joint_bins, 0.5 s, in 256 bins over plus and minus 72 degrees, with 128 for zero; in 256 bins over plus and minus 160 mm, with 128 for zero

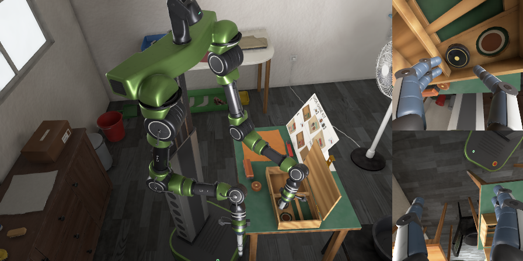R joints -15 -21 116 -39 -85 -105, 353 -219 948, 0 0 -100, -50 87 0, 126, tips 0 -75 146, 12 74 147, -12 74 147. L joints -14 8 76 29 -86 105, 450 99 866, -18 22 -96, -1 -98 -22, 59, tips 0 38 145, 12 -38 147, -12 -38 147. Torso joints 799. Base. Camera 617 -752 2151, -45 58 -67, 84 53 -11

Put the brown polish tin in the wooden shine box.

128 128 128 128 128 128 255 128 128 128 128 128 128 128 128 128 128 127 132 128 125 130 120 128 129 128 128 128 128 128 128 128 128 128 128 128
